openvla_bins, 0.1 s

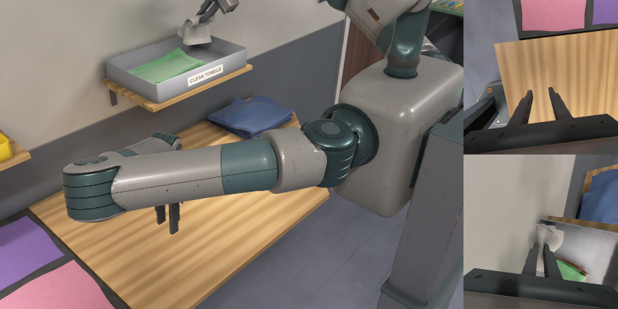R -106 -488 1623, -51 33 79, 53 85 -2, 14. L -177 191 1259, -5 80 60, -73 -44 52, 42. Base. Camera 1015, 0 -83 -56

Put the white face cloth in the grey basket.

123 132 135 130 128 128 23 128 128 128 128 128 128 84 128 128 128
